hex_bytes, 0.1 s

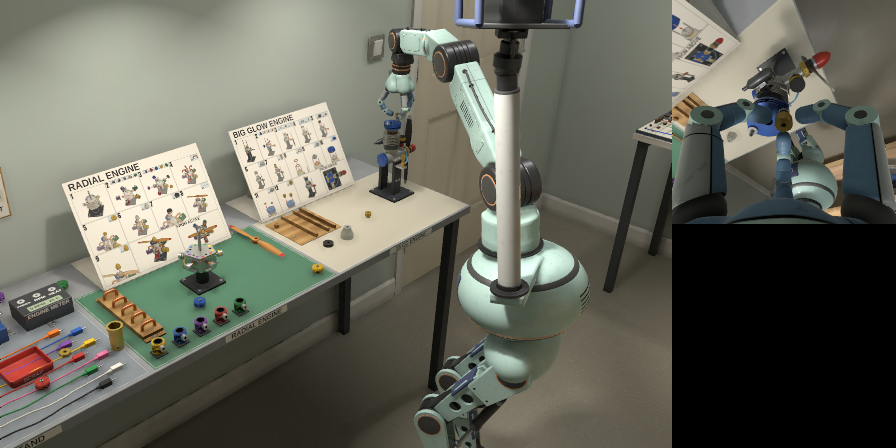R 216 801 2209, 0 100 1, 96 1 -30, 29, tips 0 -23 132, 19 11 133, -20 11 133. Base. Camera 1871, 1 48 88, 100 -2 0

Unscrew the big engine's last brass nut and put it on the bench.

800800800800800800CC0800800800800800800800800800800800800
